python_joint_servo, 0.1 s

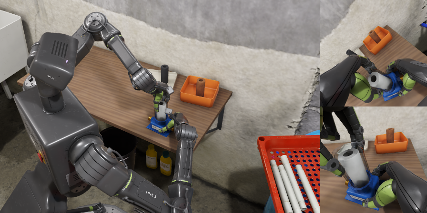R joints 35 30 -43 105 65 -54 39, 460 9 28, -25 68 -69, 93 36 2, 63, tips 16 4 126, 24 83 126, 6 82 125, -10 43 56, -22 42 51. L joints 116 14 -110 112 -103 87 -60, 447 32 132, -1 0 -100, -91 -42 1, 50, tips 16 -14 124, 24 -79 125, 6 -79 125, -10 -42 56, -22 -42 51. Torso joints 336. Base. Camera -158 -826 1063, 43 61 -67, 81 -58 -1
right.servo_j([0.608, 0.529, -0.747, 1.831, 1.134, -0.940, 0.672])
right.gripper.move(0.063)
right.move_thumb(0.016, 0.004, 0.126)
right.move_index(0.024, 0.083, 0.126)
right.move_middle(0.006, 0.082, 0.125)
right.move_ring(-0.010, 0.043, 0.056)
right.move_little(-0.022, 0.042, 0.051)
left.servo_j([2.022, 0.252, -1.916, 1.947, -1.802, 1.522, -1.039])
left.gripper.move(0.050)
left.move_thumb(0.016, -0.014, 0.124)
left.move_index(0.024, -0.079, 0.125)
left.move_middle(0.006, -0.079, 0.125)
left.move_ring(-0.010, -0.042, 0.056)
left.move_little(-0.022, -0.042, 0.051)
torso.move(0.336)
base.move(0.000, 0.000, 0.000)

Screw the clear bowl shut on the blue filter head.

right.servo_j([0.609, 0.527, -0.749, 1.827, 1.138, -0.945, 0.672])
right.gripper.move(0.048)
right.move_thumb(0.018, 0.041, 0.122)
right.move_index(0.022, 0.060, 0.122)
right.move_middle(0.005, 0.064, 0.120)
right.move_ring(-0.011, 0.042, 0.056)
right.move_little(-0.022, 0.042, 0.050)
left.servo_j([2.016, 0.413, -1.922, 2.057, -1.942, 1.270, -1.442])
left.gripper.move(0.035)
left.move_thumb(0.019, -0.059, 0.109)
left.move_index(0.022, -0.057, 0.120)
left.move_middle(0.006, -0.056, 0.118)
